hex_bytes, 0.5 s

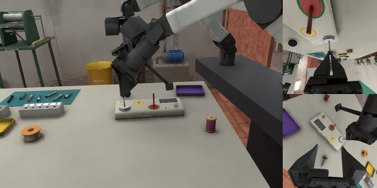R -10 243 844, 10 78 -61, -71 -38 -60, 75. L -72 308 714, -68 73 11, -15 0 -99, 4. Camera 388, -2 40 92, 100 5 0

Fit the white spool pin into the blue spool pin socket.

8008008007FC7FD80600082D8028248077E57FEFFF
